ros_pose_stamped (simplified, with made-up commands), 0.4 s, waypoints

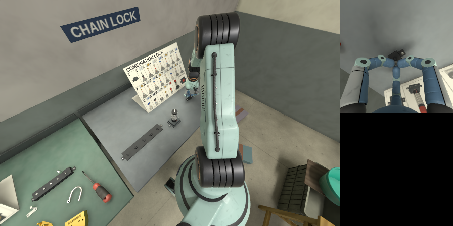R 350 -377 38, 0 0 -100, 89 46 -1, 8, tips 0 -13 132, 10 6 133, -10 6 133. Base. Camera 23 158 672, 41 -41 -82, -71 -71 0
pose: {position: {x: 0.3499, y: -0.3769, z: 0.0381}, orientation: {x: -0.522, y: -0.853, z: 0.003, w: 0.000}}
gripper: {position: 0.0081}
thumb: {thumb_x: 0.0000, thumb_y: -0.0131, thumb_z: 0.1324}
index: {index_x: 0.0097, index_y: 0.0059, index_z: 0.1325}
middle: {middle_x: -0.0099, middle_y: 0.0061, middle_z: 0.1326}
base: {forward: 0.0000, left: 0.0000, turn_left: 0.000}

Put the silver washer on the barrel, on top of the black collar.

pose: {position: {x: 0.3174, y: -0.2560, z: 0.1076}, orientation: {x: -0.525, y: -0.851, z: 0.002, w: 0.005}}
gripper: {position: 0.0000}
thumb: {thumb_x: 0.0000, thumb_y: -0.0096, thumb_z: 0.1302}
index: {index_x: 0.0053, index_y: 0.0033, index_z: 0.1296}
middle: {middle_x: -0.0053, middle_y: 0.0034, middle_z: 0.1295}
base: {forward: 0.0001, left: 0.0000, turn_left: 0.000}
